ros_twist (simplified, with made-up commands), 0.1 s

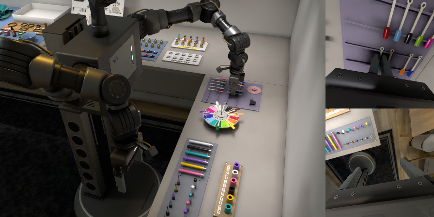R 369 -462 284, 0 0 -100, 0 -100 0, 110. L 539 395 19, 0 0 -100, -3 100 0, 10. Base. Camera 691 -995 1023, -29 72 -63, 94 34 -3

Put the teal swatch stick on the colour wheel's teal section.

right_twist: {linear: {x: 0.000, y: 0.000, z: 0.000}, angular: {x: 0.00, y: 0.00, z: 0.00}}
right_gripper: {position: 0.110}
left_twist: {linear: {x: 0.000, y: 0.000, z: 0.000}, angular: {x: 0.00, y: 0.00, z: 0.00}}
left_gripper: {position: 0.007}
cmd_vel: {linear: {x: 0.000, y: 0.000}, angular: {z: 0.00}}
